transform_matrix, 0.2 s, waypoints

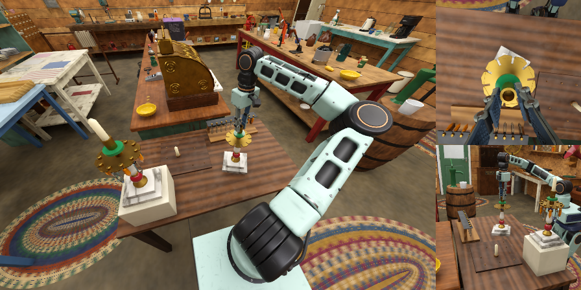R 473 -128 1081, -1 0 -100, -36 93 1, 27. Base. Camera -4 114 1523, 65 -18 -74, -27 -96 0
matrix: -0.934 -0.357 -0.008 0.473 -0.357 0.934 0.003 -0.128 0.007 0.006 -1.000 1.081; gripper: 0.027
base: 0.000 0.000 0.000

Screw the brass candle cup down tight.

matrix: -0.997 0.076 -0.008 0.473 0.076 0.997 0.002 -0.127 0.008 0.002 -1.000 1.081; gripper: 0.020
